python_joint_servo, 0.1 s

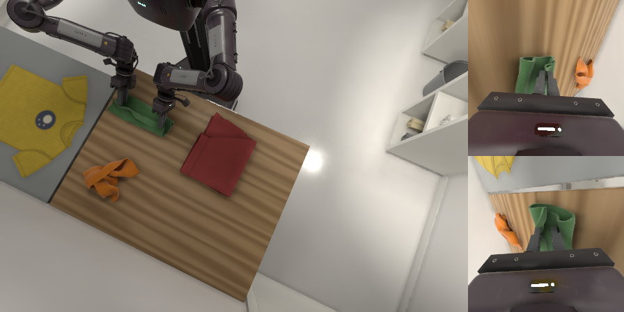R joints 91 19 -125 123 -76 -61 113, 429 -97 886, 70 -2 -71, -71 2 -71, 21. L joints 94 30 -128 123 -50 -60 80, 460 106 885, 70 -3 -71, 71 -3 70, 4. Torso joints 752. Base. Camera 671 532 2011, -18 -7 -98, -39 92 0
right.servo_j([1.593, 0.324, -2.181, 2.152, -1.331, -1.056, 1.969])
right.gripper.move(0.021)
left.servo_j([1.644, 0.529, -2.228, 2.146, -0.873, -1.044, 1.397])
left.gripper.move(0.004)
torso.move(0.752)
base.move(0.000, 0.000, 0.000)

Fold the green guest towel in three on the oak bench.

right.servo_j([1.602, 0.331, -2.174, 2.162, -1.340, -1.055, 1.974])
right.gripper.move(0.030)
left.servo_j([1.644, 0.532, -2.211, 2.151, -0.901, -1.046, 1.409])
left.gripper.move(0.030)
